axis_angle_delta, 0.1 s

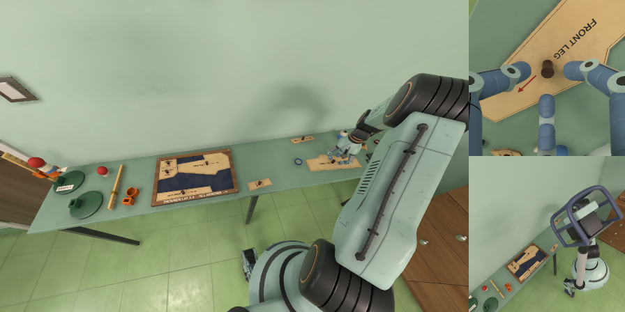R 397 -399 48, 0 0 -100, 98 18 0, 36, tips 0 -26 146, 23 14 146, -22 13 146. Base. Camera 42 197 713, 57 -10 -82, -17 -98 0

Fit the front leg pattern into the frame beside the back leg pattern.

position: 0.0 0.0 -1.8; rotation: -0.74 -0.66 0.11 0.2; gripper: 4.1; thumb: 0.0 -0.2 0.1; index: 0.2 0.1 0.1; middle: -0.2 0.2 0.1
